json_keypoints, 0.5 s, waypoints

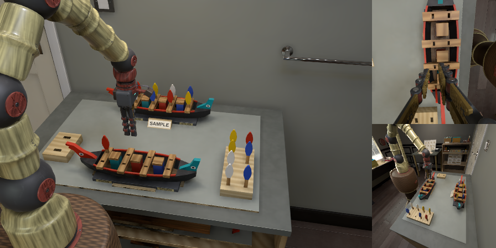R 502 -91 222, -1 1 -100, -100 2 1, 20. Base. Camera -440 -461 966, 79 14 -59, 16 -99 -1
{"arm": {"points": [502.9, -92.4, 342.1, 521.6, -91.5, 221.9, 481.7, -90.8, 222.3]}, "base": [0.0, 0.0, 0.000]}

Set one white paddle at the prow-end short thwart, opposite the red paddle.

{"arm": {"points": [506.4, -284.4, 342.5, 525.0, -284.7, 222.2, 485.0, -284.1, 222.7]}}
